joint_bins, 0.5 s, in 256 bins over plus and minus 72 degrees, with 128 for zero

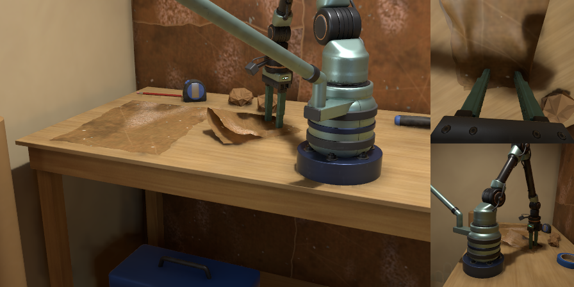R joints 21 27 130 19 82, 318 -120 836, 8 -3 -100, 97 -21 9, 44. Camera -701 888 1259, 74 -59 -32, -62 -78 -1

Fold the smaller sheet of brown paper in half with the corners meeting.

128 129 125 131 128 142
